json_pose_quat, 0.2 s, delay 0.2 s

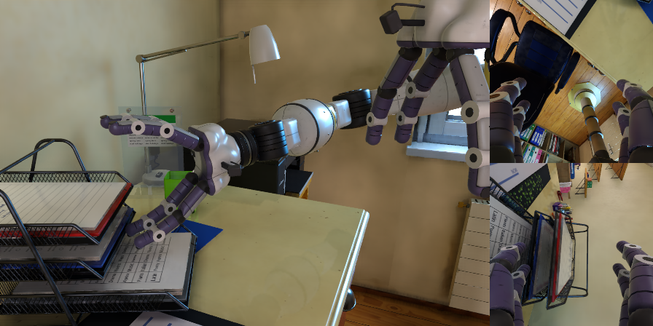R 1037 332 213, 78 61 -11, 9 6 99, 202, tips 29 -117 235, 29 117 235, -29 117 235, -29 -117 234. L 520 430 326, 0 0 -100, 32 -95 0, 202, tips 29 117 235, 29 -117 234, -29 -117 234, -29 117 234. Camera 758 1006 487, 8 -95 -32, -100 -9 1
{"right": {"position": [1.037, 0.332, 0.213], "rotation": [0.290, 0.328, 0.670, 0.600], "gripper": 0.202, "thumb": [0.029, -0.117, 0.235], "index": [0.029, 0.117, 0.235], "middle": [-0.029, 0.117, 0.235], "ring": [-0.029, -0.117, 0.234]}, "left": {"position": [0.520, 0.430, 0.326], "rotation": [0.001, -0.986, -0.165, 0.000], "gripper": 0.202, "thumb": [0.029, 0.117, 0.235], "index": [0.029, -0.117, 0.234], "middle": [-0.029, -0.117, 0.234], "ring": [-0.029, 0.117, 0.234]}}

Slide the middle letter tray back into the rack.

{"right": {"position": [1.043, 0.332, 0.213], "rotation": [0.294, 0.327, 0.668, 0.600], "index": [0.029, 0.116, 0.235], "middle": [-0.029, 0.116, 0.235], "ring": [-0.029, -0.117, 0.235]}, "left": {"rotation": [0.000, -0.986, -0.165, 0.000]}}
